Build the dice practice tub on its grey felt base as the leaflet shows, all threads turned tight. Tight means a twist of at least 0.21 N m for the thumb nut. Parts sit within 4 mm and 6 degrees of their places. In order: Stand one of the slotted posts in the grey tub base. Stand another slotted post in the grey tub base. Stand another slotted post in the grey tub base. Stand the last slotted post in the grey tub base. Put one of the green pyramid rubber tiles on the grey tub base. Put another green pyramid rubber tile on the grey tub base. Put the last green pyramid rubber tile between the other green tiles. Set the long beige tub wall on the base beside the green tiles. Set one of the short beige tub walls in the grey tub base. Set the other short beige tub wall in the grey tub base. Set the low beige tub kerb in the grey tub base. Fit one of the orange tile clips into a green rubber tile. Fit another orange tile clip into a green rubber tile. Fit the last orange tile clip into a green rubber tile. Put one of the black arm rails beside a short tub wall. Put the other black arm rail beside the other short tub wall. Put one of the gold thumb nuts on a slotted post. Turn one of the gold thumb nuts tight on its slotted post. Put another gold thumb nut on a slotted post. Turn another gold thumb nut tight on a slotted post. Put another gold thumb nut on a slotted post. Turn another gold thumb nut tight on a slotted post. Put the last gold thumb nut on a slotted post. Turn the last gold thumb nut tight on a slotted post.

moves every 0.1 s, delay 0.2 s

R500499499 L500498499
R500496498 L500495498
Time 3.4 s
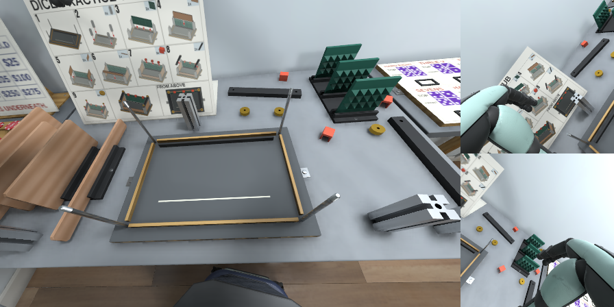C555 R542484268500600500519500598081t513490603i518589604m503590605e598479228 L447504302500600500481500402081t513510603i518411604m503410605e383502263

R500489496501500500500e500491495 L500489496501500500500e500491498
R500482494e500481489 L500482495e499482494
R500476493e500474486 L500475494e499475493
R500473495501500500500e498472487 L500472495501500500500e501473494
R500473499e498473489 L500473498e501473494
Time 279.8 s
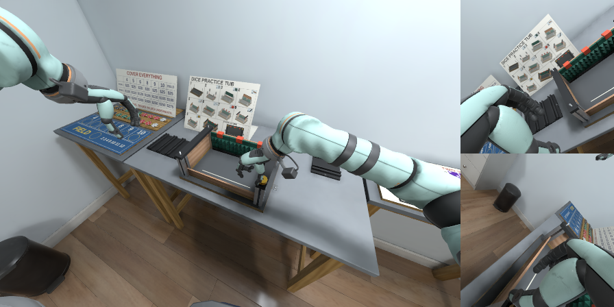C542 R511589326501600500407500536022t523516604i512564605m505536562e594559282 L435546331500600500480500402040t513487605i520435606m506434606e374528268

R514500503500496500500t490495501
R515500497501496499500t489490502
R513500492501495500500t488485502
R510501489500495500500t492480503
R507501487500496500500t497477503
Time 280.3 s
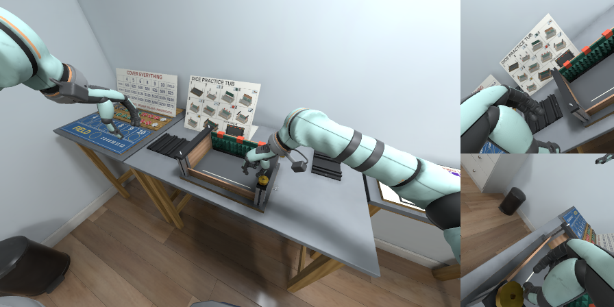C542 R516588327500600501404500528007t509530601i512564605m505536562e597560280 L435546330500600500480500402040t513487605i520435606m506434606e374528267

R502500486500496500500t502479502
R497499487500496500500t506487501
R494499490500496500500t509494501
R491499493500496500500t508499501
R490499496499496500500t506503501
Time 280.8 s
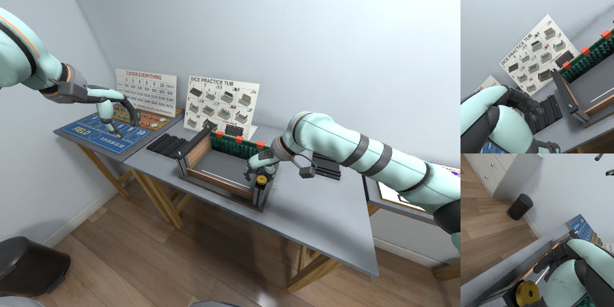C542 R516589323501600501402500521033t507504604i512564605m505536562e597560279 L435546330500600500480500402040t513487605i520435606m506434606e373528267

R489499499499496500500t505508501
R490499503500496501500t503512500
R492498508501496501500t499516500
R497499512501496500500t496518500
R503499513500496500500t491517499
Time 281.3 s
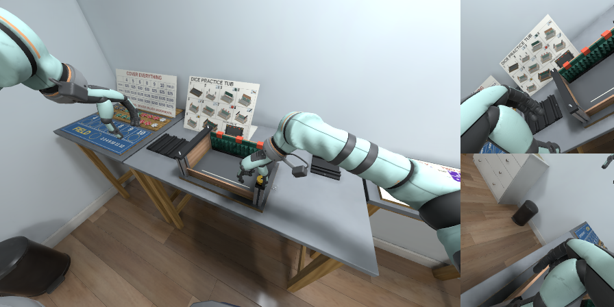C542 R511589323500600500401500513036t521501604i512564605m505536562e593561282 L435546331500600500480500402040t513487605i520435606m506434606e373528268

R509500512500496500500t487511499
R513500508501496500500t486503500
R515500501501495500500t488496501
R514500495500495500500t490491501
R511500491500496500500t494486502
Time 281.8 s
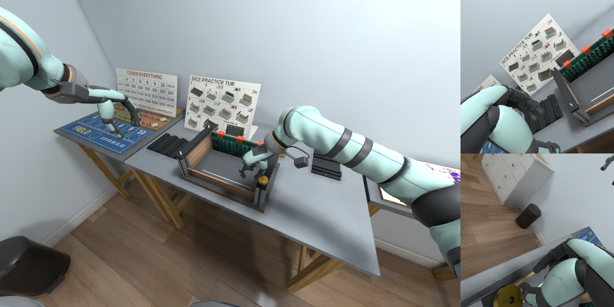C542 R514589327500600500400500506009t515528602i512564605m505536562e592561282 L435546331500600500480500402040t513487605i520435606m506434606e374529267

R508499488500496500500t498484502
R505499487500496500500t502484503
R501499487500496500500t509488502
R497499487500496500500t512493502
R493499489500496500500t513499501
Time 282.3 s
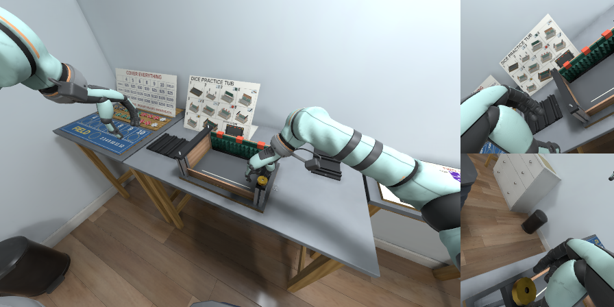C542 R517589322500600500400500497028t501509603i512564605m505536562e595561280 L435546330500600500480500402040t513487605i520435606m506434606e373528267

R490499492500497500500t513505501
R488499496500497500500t510510501
R489499502500496500500t506513500
R490499507500496500500t501514500
R494499510500496500500t495514500
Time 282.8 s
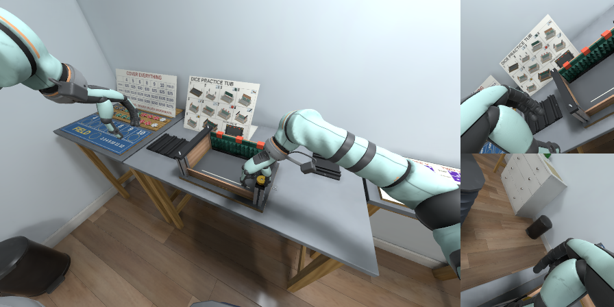C542 R512589320500600500400500491034t519504605i512564605m505536562e592562282 L435546331500600500480500402040t513487605i520435606m506434606e373528267

R500499512500495500500t490512500
R506499512500495500500t489507500
R511499509501496500500t488499500
R514500504501496500500t490493501
R515500498500496500500t491488502
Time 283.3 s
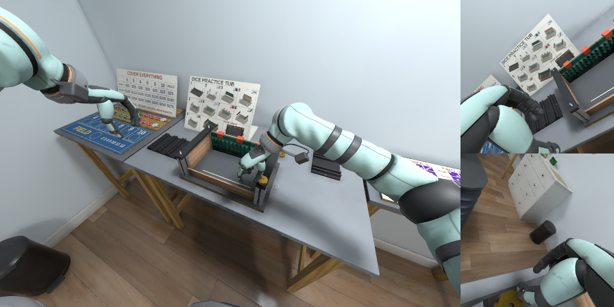C542 R512589325501600500401500483011t519527603i512564605m505536562e588561285 L435546331500600500480500402040t513487605i520435606m506434606e374529268

R514500494500496500500t494484502
R511500491501496500500t499481503
R511500492500497500500t503481502
R514499496t507487502
R512498499t510493501
